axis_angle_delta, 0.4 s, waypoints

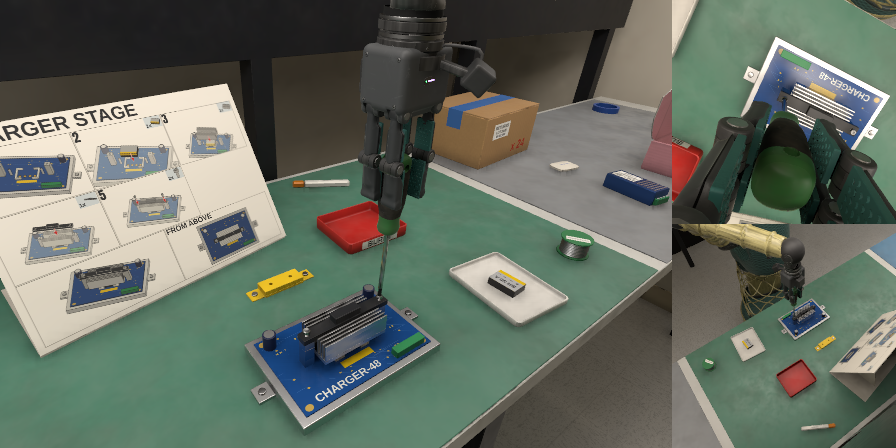R 720 -72 238, 0 1 -100, -39 92 0, 31. Base. Camera 341 162 440, 79 -34 -51, -38 -92 3

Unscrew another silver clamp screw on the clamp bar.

position: 0.3 0.1 -0.2; rotation: 0.00 0.00 1.00 52.7; gripper: 0.0
base: 0.0 0.0 0.0
